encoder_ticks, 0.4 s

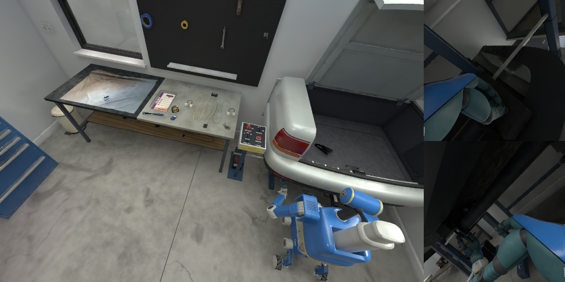R joints -26 18 -35 123 85 -15 7, 346 47 98, 12 99 0, 99 -12 0, 96, tips 15 -12 123, 21 106 124, 4 106 125. L joints 1 29 -38 88 50 82 137, 450 246 168, 0 1 100, -98 -20 0, 6, tips 17 -36 123, 23 -57 124, 6 -57 124. Torso joints 109. Base. Camera -492 951 1705, 62 7 -78, 21 -98 8
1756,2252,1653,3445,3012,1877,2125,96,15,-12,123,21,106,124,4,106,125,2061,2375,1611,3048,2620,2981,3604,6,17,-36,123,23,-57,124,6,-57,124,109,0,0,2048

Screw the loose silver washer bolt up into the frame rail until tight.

1756,2252,1653,3444,3013,1877,2123,96,15,-12,123,21,106,125,4,106,125,2139,2114,1810,2860,2580,3199,3158,0,17,-54,116,22,-50,121,6,-50,120,109,0,0,2048
